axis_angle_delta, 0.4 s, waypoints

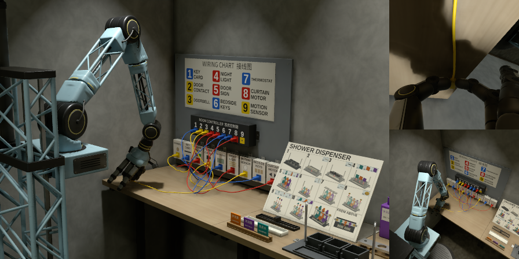R 513 206 25, -20 38 -91, -96 -27 10, 7, tips 0 -18 156, 30 108 170, 0 12 159, -30 111 168. Base. Camera -885 -1632 700, 69 70 -18, 71 -70 0

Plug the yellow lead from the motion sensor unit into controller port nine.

position: 6.2 -1.0 7.5; rotation: -0.05 0.13 -0.99 4.1; gripper: 0.0; thumb: 0.0 1.1 -0.6; index: 0.0 -0.7 0.3; middle: 0.0 -1.8 -1.1; ring: 0.0 -0.6 0.3
